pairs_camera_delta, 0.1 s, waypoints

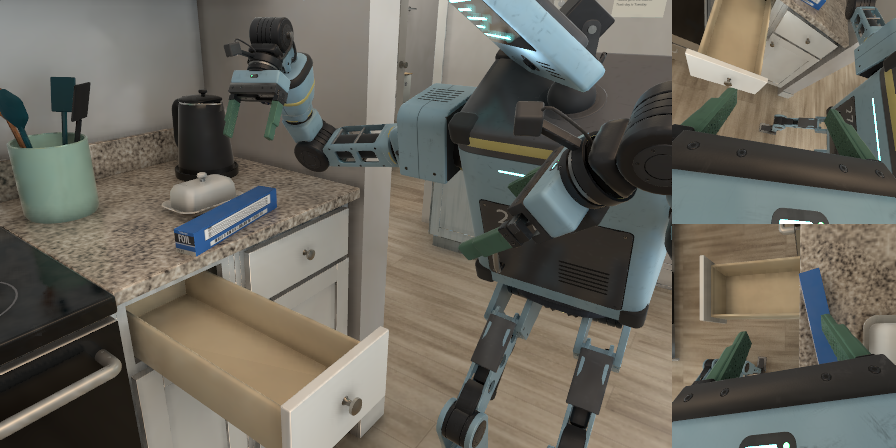R -172 -182 998, -20 97 -14, -89 -13 43, 88. L 188 -8 587, -40 29 87, 63 -60 49, 110. Camera 1328, 1 -92 -39

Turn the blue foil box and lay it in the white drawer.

R: position x=-32 y=+39 z=+52 rotation rx=+7.7 ry=+0.2 rz=-2.2 | L: position x=+0 y=+0 z=+0
